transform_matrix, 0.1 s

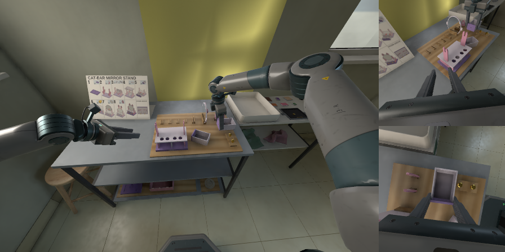R 721 -225 71, 2 -21 -98, -100 -5 -1, 65. L 562 234 170, 58 -45 -68, -61 -79 1, 40. Base. Head -3 42. Camera 140 -3 590, 74 -4 -67, -5 -100 0
right matrix: 0.045 -0.999 0.016 0.721 -0.977 -0.048 -0.207 -0.225 0.208 -0.007 -0.978 0.071; gripper: 0.065
left matrix: 0.543 -0.609 0.578 0.562 -0.408 -0.793 -0.452 0.234 0.734 0.010 -0.679 0.170; gripper: 0.040
base: 0.000 0.000 0.000
head: -0.053 0.733

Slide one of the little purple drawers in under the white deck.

right matrix: 0.107 -0.994 0.020 0.659 -0.974 -0.109 -0.198 -0.211 0.199 0.002 -0.980 0.087; gripper: 0.055
left matrix: 0.543 -0.609 0.578 0.562 -0.408 -0.793 -0.452 0.234 0.734 0.010 -0.680 0.170
head: -0.051 0.734
